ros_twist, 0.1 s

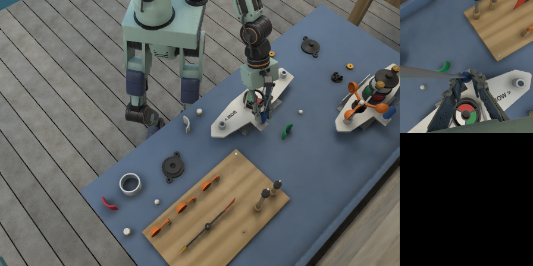R 351 425 103, 35 25 -90, 59 -81 1, 23. Base. Camera 926 315 1004, -46 -8 -88, -17 99 0

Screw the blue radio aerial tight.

twist: {linear: {x: 0.000, y: 0.000, z: 0.000}, angular: {x: -0.02, y: 0.04, z: -1.63}}
gripper: {position: 0.013}
cmd_vel: {linear: {x: 0.000, y: 0.000}, angular: {z: 0.00}}
